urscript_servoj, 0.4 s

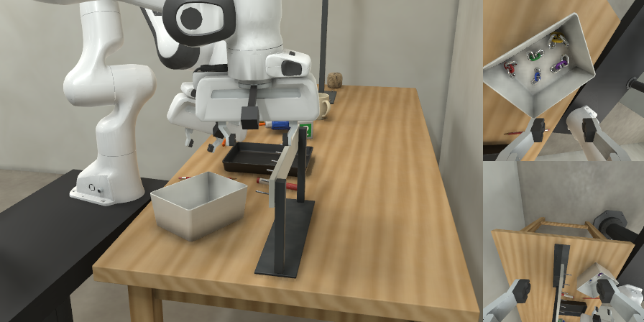R joints 46 10 -28 99 7 70 95, 642 -147 350, 3 5 -100, -98 -18 -4, 80. L joints 50 -21 -32 151 7 59 -38, 389 210 198, -29 -20 -93, -75 -55 36, 45. Camera 891 -997 639, -29 89 -35, 95 31 -1
servoj([0.7979, 0.1779, -0.4948, 1.7238, 0.1276, 1.2172, 1.6623]) # right
rq_move(0) # right
servoj([0.8669, -0.3603, -0.5645, 2.6409, 0.1242, 1.0248, -0.6653]) # left
rq_move(112) # left

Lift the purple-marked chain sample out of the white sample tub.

servoj([0.8814, -0.2185, -0.5063, 2.6928, 0.3193, 0.9056, -0.3149]) # left
